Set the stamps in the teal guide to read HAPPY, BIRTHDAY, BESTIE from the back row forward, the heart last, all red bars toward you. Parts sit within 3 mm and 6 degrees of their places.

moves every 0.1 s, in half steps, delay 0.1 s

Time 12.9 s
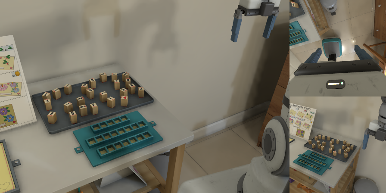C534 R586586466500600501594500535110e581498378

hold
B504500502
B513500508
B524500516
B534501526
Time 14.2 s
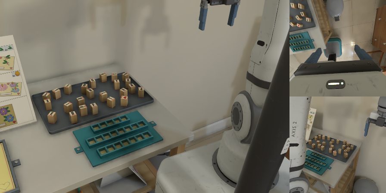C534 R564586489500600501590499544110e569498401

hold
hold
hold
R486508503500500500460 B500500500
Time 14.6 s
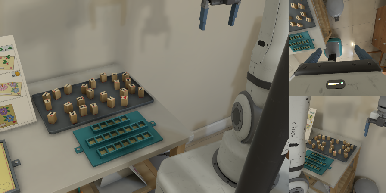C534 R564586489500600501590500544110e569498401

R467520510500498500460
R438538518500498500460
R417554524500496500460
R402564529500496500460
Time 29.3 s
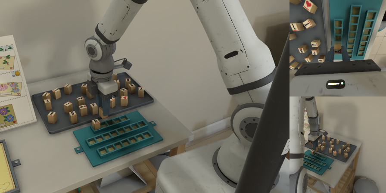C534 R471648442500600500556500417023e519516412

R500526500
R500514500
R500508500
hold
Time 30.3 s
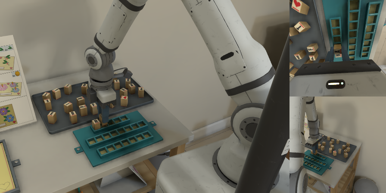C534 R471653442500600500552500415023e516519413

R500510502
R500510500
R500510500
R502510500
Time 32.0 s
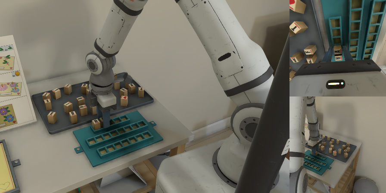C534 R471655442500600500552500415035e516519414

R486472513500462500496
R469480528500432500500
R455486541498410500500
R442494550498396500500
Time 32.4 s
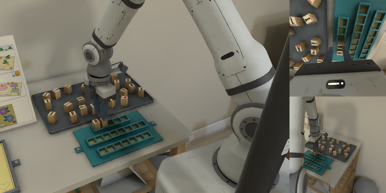C534 R467649446500600500578500437031e516519415

R439500552500394500500
R440506550500392502500
R449510544500396502500
R465512531500410500500
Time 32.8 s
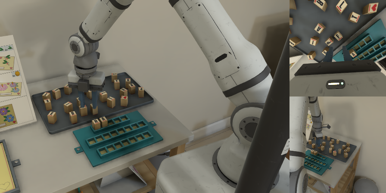C534 R455650456500600500600500507031e510527420

R479508518500430500500
R491504506500460500500
R498502502
R500502500
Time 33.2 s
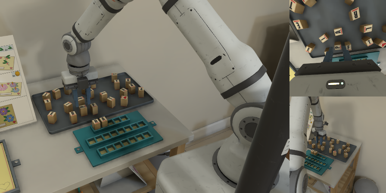C534 R451651459500600500588500547031e508530421

hold
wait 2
R500502500
R500504500500498500500
R500508500
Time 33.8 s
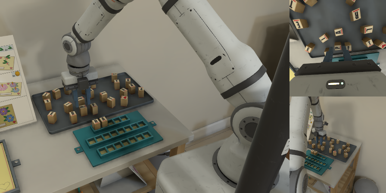C534 R451652459500600500588500547031e507530422

R500508500
R500510500
R500512500
R500512500
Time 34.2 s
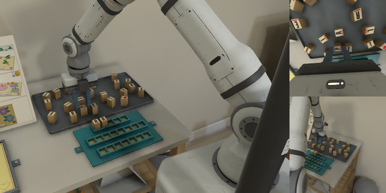C534 R451654460500600500588500547031e506531422

R500512500
R500510500
R500510500
R500510500
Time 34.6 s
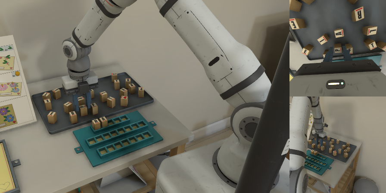C534 R451656460500600500588500547031e506533423

R500512500
R502510498
hold
hold
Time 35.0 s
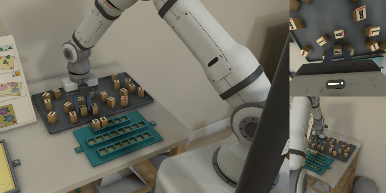C534 R451658460500600500588500547031e505534423

hold
R500500500500500500483
hold
hold
hold
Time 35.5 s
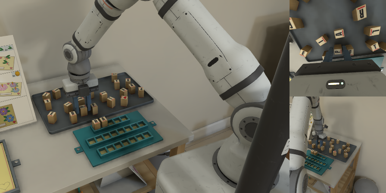C534 R451658459500600500588500547025e505534423

hold
hold
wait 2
R500484500
R500468500500502500500
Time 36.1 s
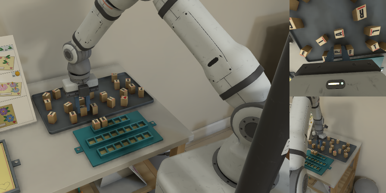C534 R451658459500600500588500547023e505533423

R500452500500516500500
R502448500500534500500
R511452494500558500500
R526460485500576500500
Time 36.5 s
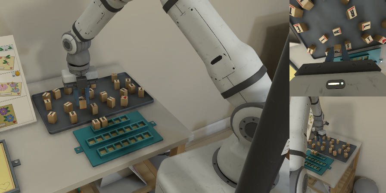C534 R452648459500600500596500526023e509528420

R552472472500588500500
R574482460500590500500
R587494453500590500500
R586502451500590498500
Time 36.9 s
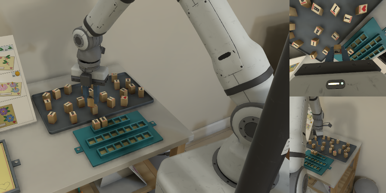C534 R465644452499600500594501465023e518518415

R574510460500590498500
R555514469500586498500
R532524484500566498500
R511532494500542500500
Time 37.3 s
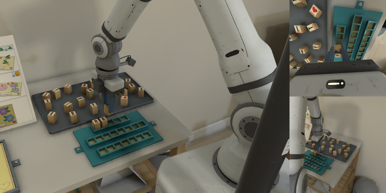C534 R477647445500600500559500420023e523514413

R502532498500520500500
R500524498
R500514500
R500508500
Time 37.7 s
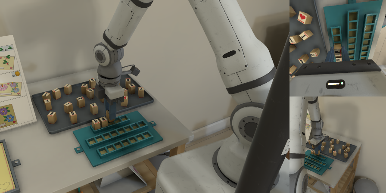C534 R477652445500600500552500415023e520517415

hold
hold
hold
hold
R500504500
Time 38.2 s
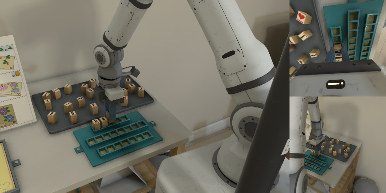C534 R477653445500600500552500415023e520517415

R500508500
R500512500
R500512500
R500512500
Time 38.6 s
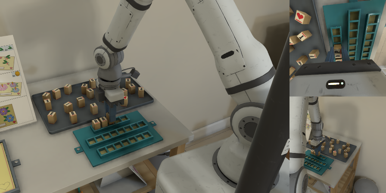C534 R477655445500600500552500415023e518518416

R500510500
R502512500
R502510500500500500511
R502508500
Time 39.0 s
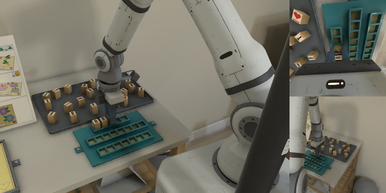C534 R477657445499600500552500415023e517520417

hold
R500500500
hold
hold
R500480500
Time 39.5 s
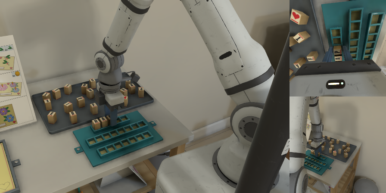C534 R477658445500600500552500415034e517520417

R500464502
R506458511500506500500
R515466528500512500500
R532476559500518500500
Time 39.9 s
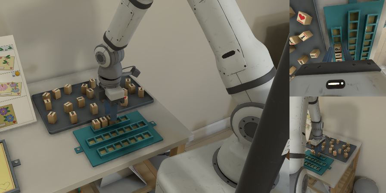C534 R477652446500600500551500414034e520517415

R547482587500524500500
R559488607500528498500
R563494616500530498500
R565502620502530500500
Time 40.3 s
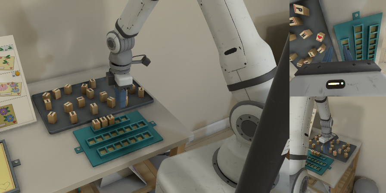C534 R487648465500600499534499406034e529517425

R565506618502528500500
R559512605502524500500
R547516587502518500500
R529516556502510500500
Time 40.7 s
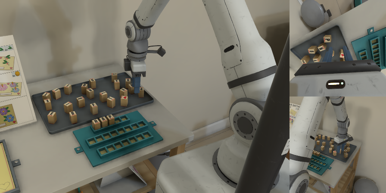C534 R500649488500600500516500401034e534522437

R513510528
R503504507
R500502502500500500500
R500502500
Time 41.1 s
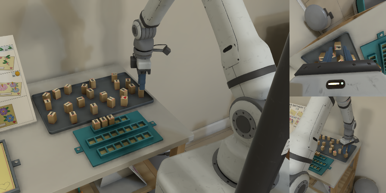C534 R503651493500600500514500401034e535524439

hold
hold
hold
R500510500
R502520498
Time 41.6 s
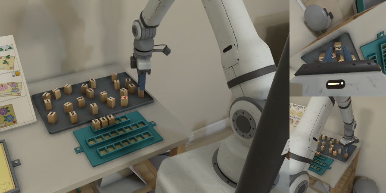C534 R503652493500600500514500401034e534524440

R502528498
R500528498
R500522500
R500512500
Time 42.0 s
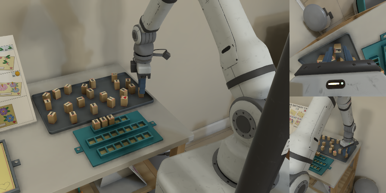C534 R503656493500600500514500401034e533527441

R500504500
hold
R500500500500502500480
hold
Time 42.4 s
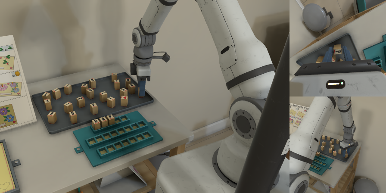C534 R503658493500600500513500401034e533528442

hold
R500500500
hold
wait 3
R500484500
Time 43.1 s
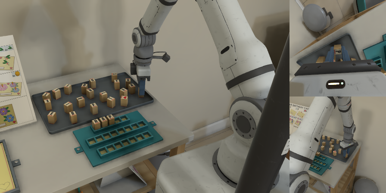C534 R503658493500600500513500401023e533528442

R500468500500496500500
R500452500500482500500
R500448498500462500500
R497452493500434500500
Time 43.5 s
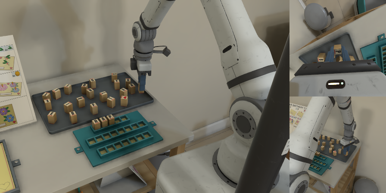C534 R503650493500600500525500403023e535523438

R493462483500412500500
R486474468500400500500
R480484457500396500500
R476490448498396500500
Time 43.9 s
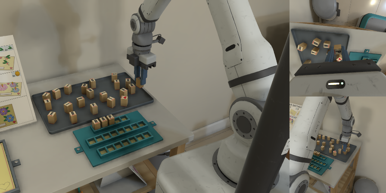C534 R500644487500600501580500440023e535519433

R475492446498396500500
R475494444498396500500
R475496442500396500500
R473496444500396500500
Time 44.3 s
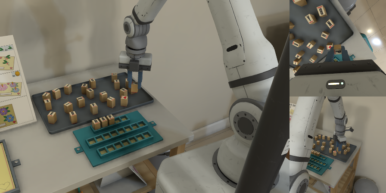C534 R495643476500600500600500509023e533516426

R475500444498396500500
R475500444498396500500
R475502444498398502500
R475502444500398502500
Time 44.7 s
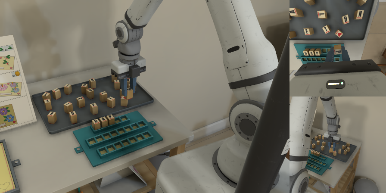C534 R490643464500600500568500573023e531513421

R473504444500396500500
R475506444500396500500
R476506448498396500500
R482510457498398500500
